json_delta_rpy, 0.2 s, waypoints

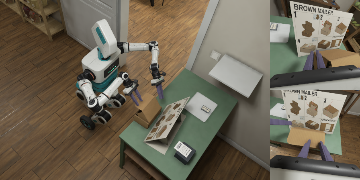R 510 -118 202, 63 -1 -78, -1 -100 0, 40. L 624 53 170, 61 -37 -70, -15 -92 35, 13. Base. Camera 953 -1000 1666, -29 52 -80, 82 56 7

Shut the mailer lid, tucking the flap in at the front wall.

{"right": {"position": {"x": 0.4, "y": -0.2, "z": -0.6}}, "left": {"position": {"x": 19.2, "y": -23.7, "z": 6.2}, "rotation": {"roll": -4.5, "pitch": 6.7, "yaw": -4.3}}}
